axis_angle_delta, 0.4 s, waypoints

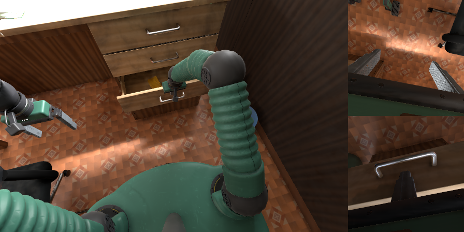R 610 -138 565, 34 0 -94, -1 100 -1, 0. L 412 341 774, 0 0 -100, 0 100 0, 110. Base. Head -14 63. Camera 94 -15 1314, 44 -11 -89, -25 -97 0

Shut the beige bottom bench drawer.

right position: 8.1 0.1 0.0; rotation: 0.04 -1.00 0.00 10.3; gripper: 0.0
left position: 0.0 0.0 0.0
base: 0.0 0.0 0.0
head: -0.1 0.0
